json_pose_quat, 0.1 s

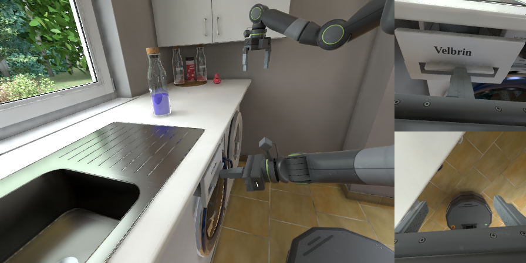R 597 46 987, 0 0 -100, 0 -100 0, 110. L 292 416 729, 70 65 -30, 68 -73 1, 0. Camera -103 666 1089, 84 -36 -41, -42 -90 -7
{"right": {"position": [0.597, 0.046, 0.987], "rotation": [0.001, 1.000, 0.000, -0.001], "gripper": 0.110}, "left": {"position": [0.292, 0.416, 0.729], "rotation": [0.212, -0.749, -0.300, -0.551], "gripper": 0.000}}

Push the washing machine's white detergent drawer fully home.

{"right": {"position": [0.598, 0.047, 0.987], "rotation": [0.001, 1.000, 0.000, -0.002]}, "left": {"position": [0.319, 0.443, 0.728], "rotation": [0.224, -0.729, -0.295, -0.576]}}
